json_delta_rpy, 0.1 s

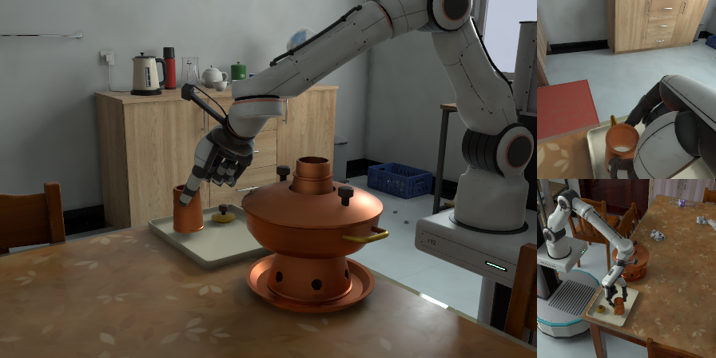R 665 -311 857, 40 -30 -86, -60 -80 0, 29, tips 22 33 176, 21 102 178, 9 64 89, -14 60 80, -31 59 73. Base. Camera 1149 654 1181, -56 -79 -26, -82 58 1

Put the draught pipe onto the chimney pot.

{"arm": {"position": {"x": -1.5, "y": 5.8, "z": 18.6}, "grip": 0.10}}
